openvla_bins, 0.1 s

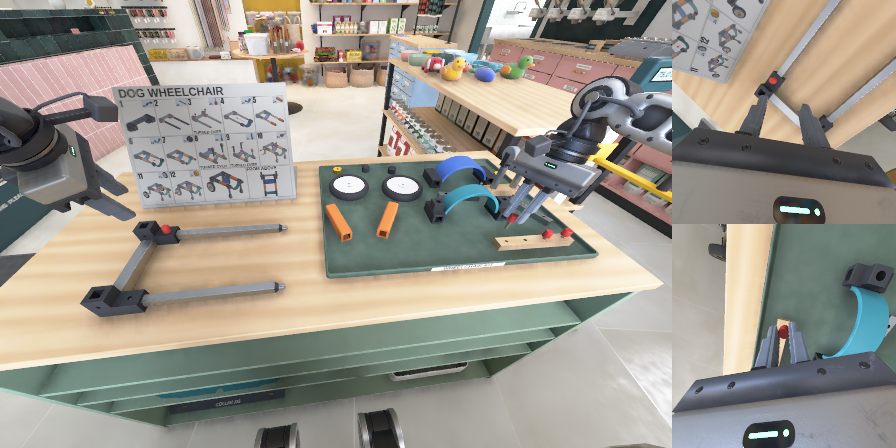R 367 -20 469, -21 80 57, -51 -58 63, 15. L -358 -38 382, -5 40 91, 52 79 -32, 44. Base. Head -7 43. Camera 407, 0 -73 -69

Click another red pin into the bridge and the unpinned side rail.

108 128 128 128 132 132 0 128 128 128 128 128 128 103 128 128 128 128 128
